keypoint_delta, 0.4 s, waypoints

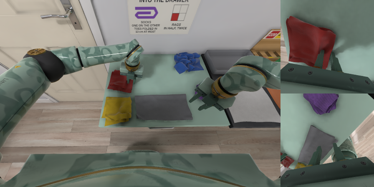R 242 418 188, -16 99 4, 70 15 -69, 38. L -51 497 363, -10 99 0, 99 10 -10, 21. Base. Head 0 60. Camera 1271, 0 87 50, 100 0 0

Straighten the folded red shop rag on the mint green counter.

R500500500 L495503500486498502510500500 B500500500 E500500
